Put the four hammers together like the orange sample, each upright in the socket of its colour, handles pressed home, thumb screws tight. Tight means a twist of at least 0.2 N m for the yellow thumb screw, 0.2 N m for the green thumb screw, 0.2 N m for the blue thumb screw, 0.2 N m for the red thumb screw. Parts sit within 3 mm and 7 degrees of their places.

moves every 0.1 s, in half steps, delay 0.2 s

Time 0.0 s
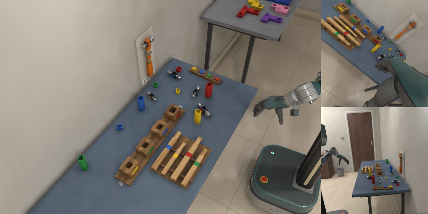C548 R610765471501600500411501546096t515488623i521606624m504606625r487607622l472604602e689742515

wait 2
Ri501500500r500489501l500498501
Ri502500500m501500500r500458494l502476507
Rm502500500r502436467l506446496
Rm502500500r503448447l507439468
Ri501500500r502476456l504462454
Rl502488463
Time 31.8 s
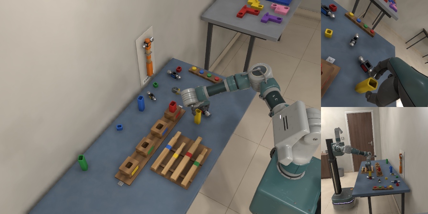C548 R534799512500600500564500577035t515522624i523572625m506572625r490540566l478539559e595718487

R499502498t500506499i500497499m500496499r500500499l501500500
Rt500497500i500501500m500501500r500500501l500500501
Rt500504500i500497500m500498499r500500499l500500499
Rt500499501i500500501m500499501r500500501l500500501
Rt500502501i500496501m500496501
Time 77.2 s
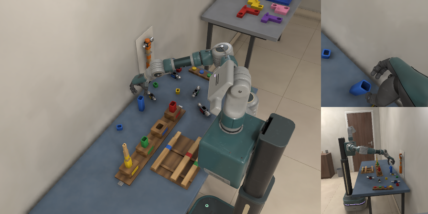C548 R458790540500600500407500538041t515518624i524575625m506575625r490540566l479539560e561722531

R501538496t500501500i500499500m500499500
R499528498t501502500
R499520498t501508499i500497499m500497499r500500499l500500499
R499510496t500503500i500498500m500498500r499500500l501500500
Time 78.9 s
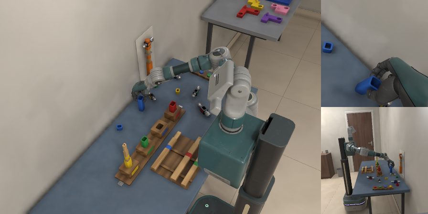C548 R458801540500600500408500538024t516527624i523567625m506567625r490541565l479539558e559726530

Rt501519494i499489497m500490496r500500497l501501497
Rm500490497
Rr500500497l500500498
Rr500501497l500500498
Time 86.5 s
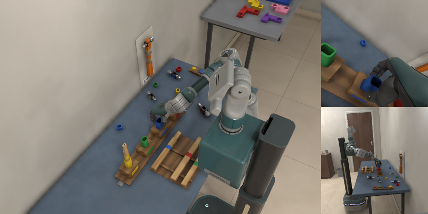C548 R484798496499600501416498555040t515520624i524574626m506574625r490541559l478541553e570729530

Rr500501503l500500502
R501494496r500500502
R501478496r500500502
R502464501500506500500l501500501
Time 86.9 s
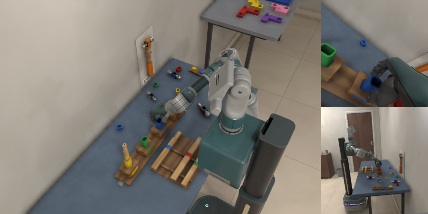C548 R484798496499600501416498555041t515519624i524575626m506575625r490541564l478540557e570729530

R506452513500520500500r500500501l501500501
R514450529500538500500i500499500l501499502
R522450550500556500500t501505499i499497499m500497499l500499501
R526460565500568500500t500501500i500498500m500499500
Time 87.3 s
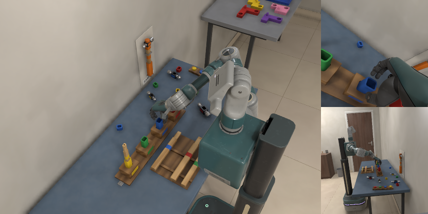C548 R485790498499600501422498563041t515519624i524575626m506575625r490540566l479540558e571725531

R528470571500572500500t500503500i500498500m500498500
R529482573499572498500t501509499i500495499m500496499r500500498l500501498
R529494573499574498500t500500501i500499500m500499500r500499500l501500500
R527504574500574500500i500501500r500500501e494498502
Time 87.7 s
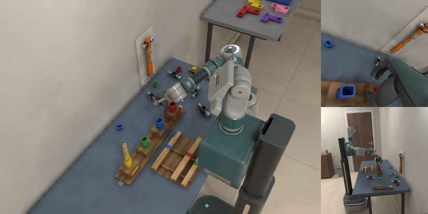C548 R490782512499600501460498592037t515521624i524572625m506573625r490540566l478539559e571724531

R526514570500572500500t499496501r500500501
R525518568500572500500l500500501
R525524566500572500500
R522526564500572500500
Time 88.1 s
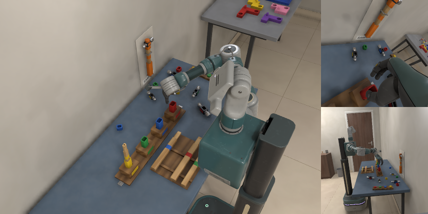C548 R496784529500600501519499598036t515522625i524572625m506572625r490540566l479539559e569725531

R522528564500572500500e477510498
R522530564500572500500e473496499
R525528566500572500500e471486500
R525526566500572500500e468494498
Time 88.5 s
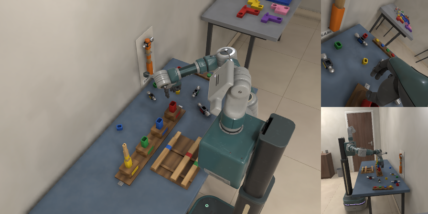C548 R500790542501600500561500579036t515522625i524572625m506572625r490540566l479539560e564726531

R526522570501572502500e470496498
R526520572501572502500e463504496
R527516575501572502500e463512494
R527524567500568500500e456522490
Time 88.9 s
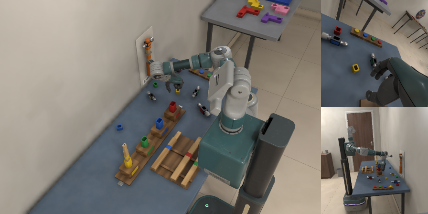C548 R505796557500600500593500537036t515522625i524572625m506572625r490540566l479539560e558725530

R523534552500558500500
R515538533500544500500
R508534514502528501500
R502524501502514501500
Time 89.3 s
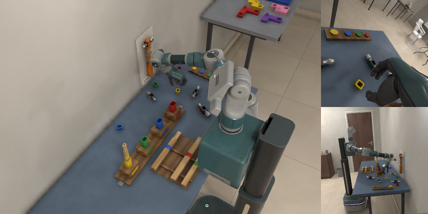C548 R510803571500600499599500488036t515522625i524572625m506572625r490540566l479539560e548730528

hold
hold
hold
hold
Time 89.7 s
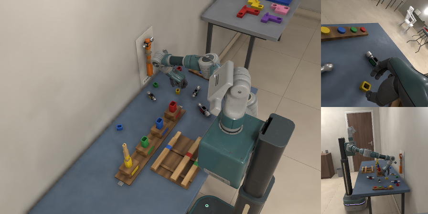C548 R511806571500600500598500482036t515522625i524572625m506572625r490540566l479539560e547732527

R501498498
hold
hold
R501496498
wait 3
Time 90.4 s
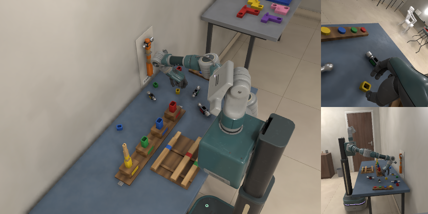C548 R511806571500600500598500482036t515522625i524572625m506572625r490540566l479539560e547732527

R501514496
R501528496
R501540496
R501540496t500503500i500498500m500497500
R501534496t500504499i500499500m500499500
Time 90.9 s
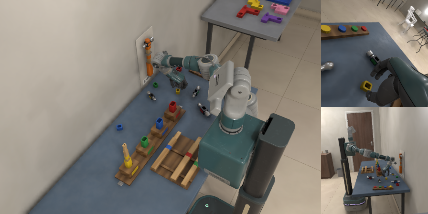C548 R511810571500600500598500482036t515522625i524572625m506572625r490540566l479539560e545735526

R501522496t501510498i500497500m500496499r500500498l500500498
Rt500501500i500501500m500499500r500501500l501500500
R501500498t500505499i500498499m500497499r500500499l500500499
Rt500498501i500499500m500499501r500500501l500500501
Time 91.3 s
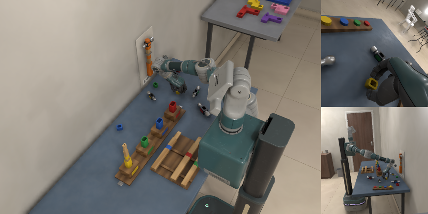C548 R511817571500600500598500482027t515528624i524570625m506570625r490540565l479539559e543738524

Rt500502501i500497501m500496501
Rt500502501
Rt500504500i500496500m500495500
Rt500505500i500494500m500494500
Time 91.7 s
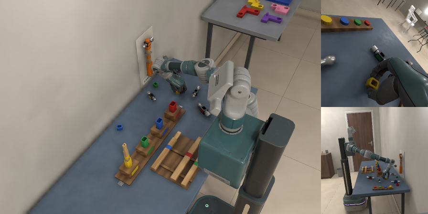C548 R511817571500600500598500482025t515528625i524569626m506567626r490540566l479539559e543738524

Rt499500500i500494500m500499500
Rt500502499i500499500m500498499
Rt501510497i499498499m500496498r500500499l500500499
Rt502517495i499496498m500493497r500500497l501500497
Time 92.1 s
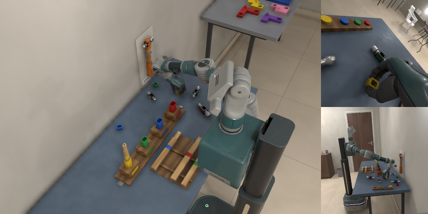C548 R511817571500600500598500482021t515529625i524564626m506564626r490540566l478539560e543738524

Rt502519494i499492497m500491496
Rr500500497l501501497
Rm499490496r500500497l501501497
Rr500500497
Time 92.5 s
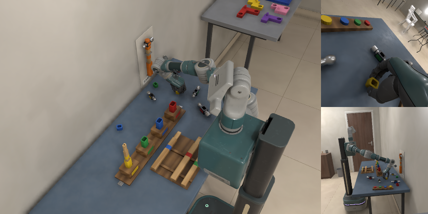C548 R511817571500600500598500482018t516531624i524565625m507564625r490540563l479539557e543738524

Rr500500497l500500498
Rr500500497l500500498
R501496496
R501484496499500498500r500501498l500501498
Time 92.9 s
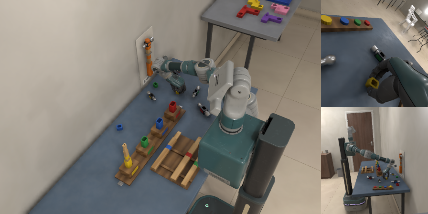C548 R511817571500600500598500482018t516531624i524565625m506564625r490540560l479540554e543738524

R499470490
R491454469499502498500
R483442447499502496500r499501499l500501499
R474434428496500495500e513466509
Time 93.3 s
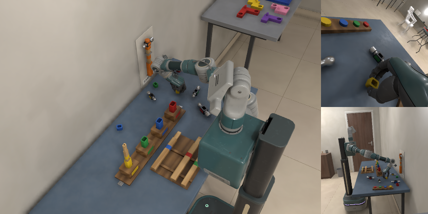C548 R510812569501600500598499482018t516531624i524565625m506564625r491541558l479541552e545735526

R469432419496500495500e504452507
R468434414495504495500r500501499e495446505
R469436411495508495500e486440502
R469436409495508497500e479436500
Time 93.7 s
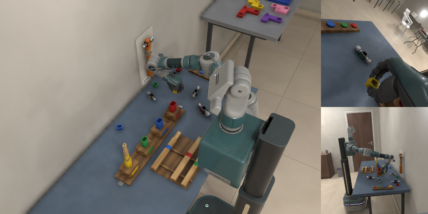C548 R505800555504600498598496481018t516531624i524565625m506564625r490542557l478542551e547725528

R466438408493508498500
R466442406493510496500
R462444407493510496500
R459450405493510496500
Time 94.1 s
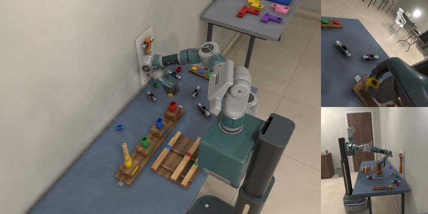C548 R498787536506600494597493476018t516531624i524565625m506564625r490542556l478542551e544716528

R457454404493510496500e443424472
R455458405493510498500e439416467
R451460406495512497500e448452469
R450470404493512496500
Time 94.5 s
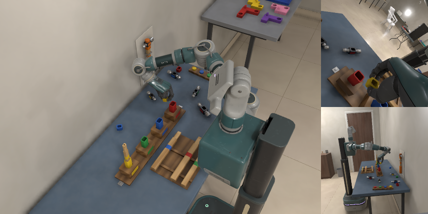C548 R489777517509599490595488470018t516531624i524565625m506564625r490542556l478542551e534704523

R447472405493510498500
R447472405493510498500
R447472405493510498500
R447472405494508500500
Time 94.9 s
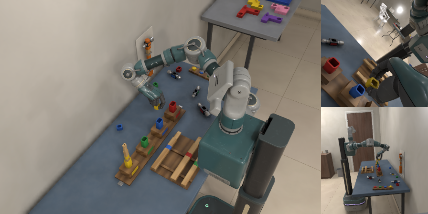C548 R477769494510598484591484462018t516531624i524565625m506564625r490542556l478542551e524702517

R447472405494508500500e449494458
R447472405496508499500e445496453
R447472405496508499500e447500450
R446474403494508500500e448500446
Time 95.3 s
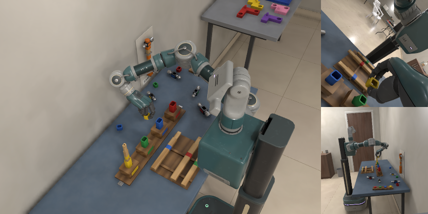C548 R467764477511597480589482458018t516531624i524565625m506564625r490542556l478542551e513701508

R447474405494506500500
R447476405496504499500
R450480408496502499500
R455486419496500499500e453528434
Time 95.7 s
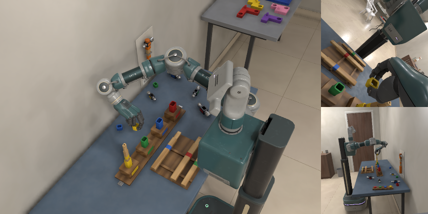C548 R455758457510597476587479454018t516531624i524565625m506564625r490542556l478542551e501701495

R463494435495500497500e464540444
R479506462e476540465
R494516485e488532487
R501514498
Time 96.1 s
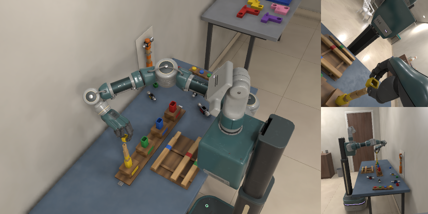C548 R446756441512596473586476455018t516531624i524565625m506564625r490542556l478542551e493708484

hold
hold
hold
R502500499
